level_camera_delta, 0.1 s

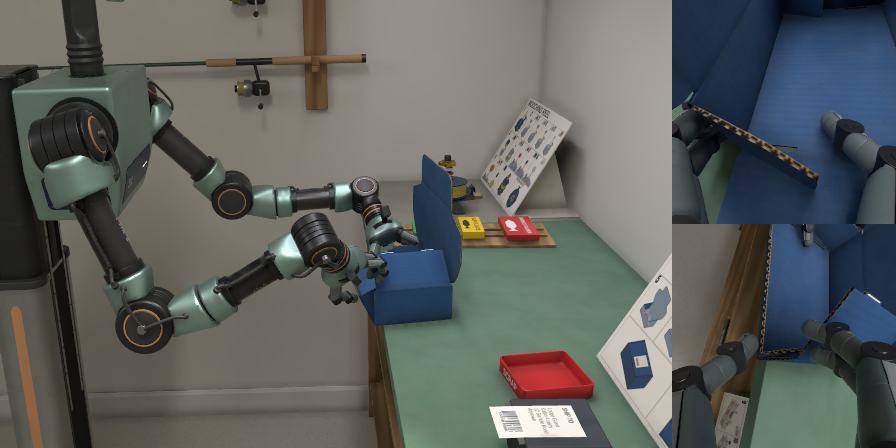R 42 581 1374, 36 65 67, 74 -63 21, 40, tips 0 -31 146, 12 22 146, -12 30 143. L 139 640 1608, 34 51 -79, -94 20 -28, 71, tips 0 40 144, 12 -50 146, -12 -48 147. Base. Camera 664, -1 31 95, 100 2 0

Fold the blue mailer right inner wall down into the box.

R498507504485482493506t500500500i500511501m500500505 L499515500503500499502t500505501i500505500m500502500 B500500500
